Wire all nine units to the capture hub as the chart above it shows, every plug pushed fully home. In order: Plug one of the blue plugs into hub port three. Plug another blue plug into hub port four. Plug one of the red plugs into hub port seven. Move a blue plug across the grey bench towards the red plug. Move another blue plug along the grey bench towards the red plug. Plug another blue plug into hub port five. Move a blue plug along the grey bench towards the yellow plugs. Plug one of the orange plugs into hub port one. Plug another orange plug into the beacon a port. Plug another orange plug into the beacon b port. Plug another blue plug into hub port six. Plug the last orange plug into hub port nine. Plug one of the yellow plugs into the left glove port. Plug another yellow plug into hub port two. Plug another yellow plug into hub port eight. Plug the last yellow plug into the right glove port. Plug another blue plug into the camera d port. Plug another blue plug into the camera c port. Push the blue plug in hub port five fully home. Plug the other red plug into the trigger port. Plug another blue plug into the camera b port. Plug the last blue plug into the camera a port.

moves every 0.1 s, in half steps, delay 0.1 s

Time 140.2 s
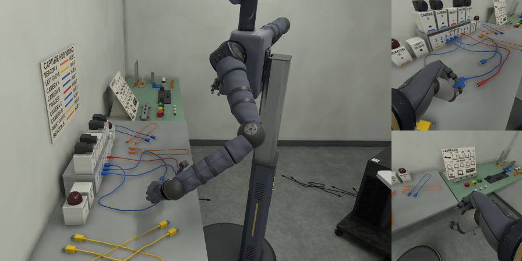C524 R536636705466585460424500565017t515524625i515570625m506544574r490540566l479539559e622536715 L479683502521581554590506456001t516466623i516440624m506460564r490462559l480462554e551606486

L547496483500536494500
L545496484500534494500
L538498482500530494500
L534502481499526492500
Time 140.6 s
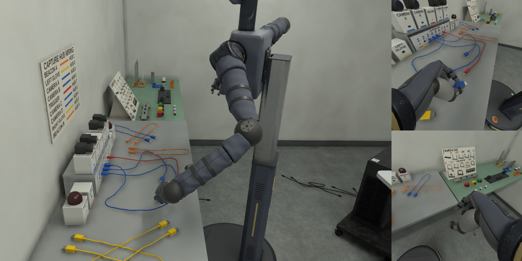C524 R536636705466585460424500565017t515524625i515570625m506544574r490540566l479539559e622536715 L490682498538580546575503434001t516466623i516440624m506460564r490462559l480462554e548603482

L527516486498518494500e478494493
L519526489
L509518495499502498500
L502506499
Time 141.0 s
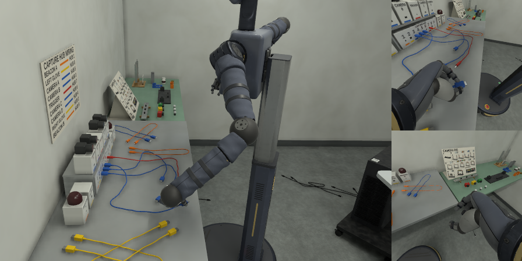C524 R536636705466585460424500565017t515524625i515570625m506544574r490540566l479539559e622535715 L497685495547579540565500424001t516466623i516440624m506460564r490462559l480462554e544602481

L500500500
hold
hold
L500510500501500502500
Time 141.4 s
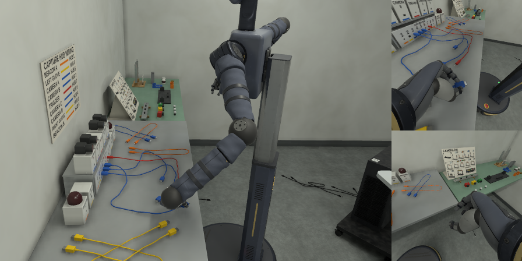C524 R536636705466585460424500565017t515524625i515570625m506544574r490540566l479539559e622536715 L497686494547579540565499424001t516466623i516440624m506460564r490462559l480462554e543602481

L500522500
L501526502
L501522502
L500516500
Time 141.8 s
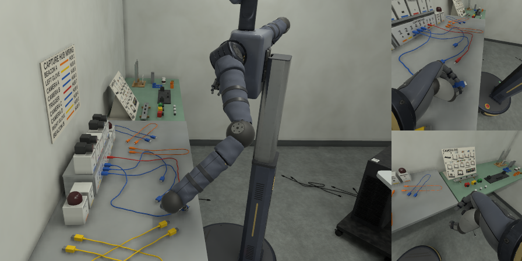C524 R536636705466585460424500565017t515524625i515570625m506544574r490540566l479539559e622536715 L497690495547579540565500424001t516466623i516440624m506460564r490462559l480462554e542605483

L499510498
hold
hold
hold
Lt502481492i503519492l500500501
